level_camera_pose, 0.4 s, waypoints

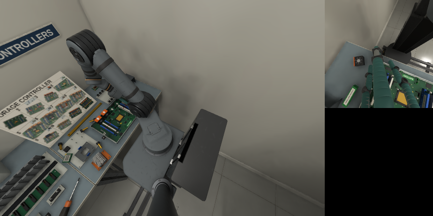R -169 640 439, 66 75 4, 47 -37 -80, 67. Base. Camera 751, 0 86 51, 100 0 0
R458660360566575504547463420067 B500500500

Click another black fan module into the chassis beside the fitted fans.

R462674361570571505541464416067
